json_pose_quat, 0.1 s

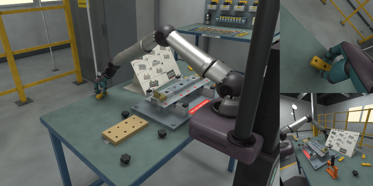R 774 136 3, 0 0 -100, 98 21 0, 19, tips 15 30 124, 23 64 126, 6 64 125, -10 40 59, -21 40 53. Base. Camera -244 794 591, 64 -62 -45, -71 -71 -4
{"arm": {"position": [0.774, 0.136, 0.003], "rotation": [0.001, -0.629, -0.777, 0.001], "gripper": 0.019, "thumb": [0.015, 0.030, 0.124], "index": [0.023, 0.064, 0.126], "middle": [0.006, 0.064, 0.125], "ring": [-0.010, 0.040, 0.059], "little": [-0.021, 0.040, 0.053]}, "base": [0.000, 0.000, 0.000]}

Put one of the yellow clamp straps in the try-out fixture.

{"arm": {"position": [0.743, 0.157, 0.039], "rotation": [0.001, -0.591, -0.807, 0.002], "gripper": 0.004, "thumb": [0.017, 0.051, 0.118], "index": [0.023, 0.054, 0.123], "middle": [0.006, 0.053, 0.121], "ring": [-0.010, 0.041, 0.057], "little": [-0.021, 0.040, 0.052]}}
